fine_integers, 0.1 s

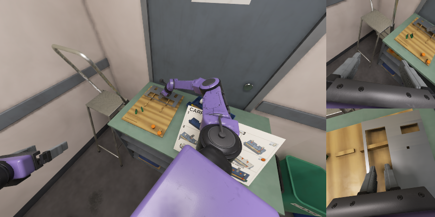R 590 -581 53, 54 11 -83, 20 -98 0, 22. L 503 100 327, 57 -48 -67, -65 -76 0, 94. Base. Head -49 49. Camera 102 -59 708, 43 -49 -75, -75 -66 0
59018,-58087,5259,-29396,-2942,-8921,2167,50269,10008,32730,24798,-9131,11048,9400,0,0,0,-8503,8534

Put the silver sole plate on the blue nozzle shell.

58955,-58163,3738,-29402,-2942,-8922,2167,50272,9998,32732,24798,-9131,11048,9400,-11,0,-1,-8501,8533
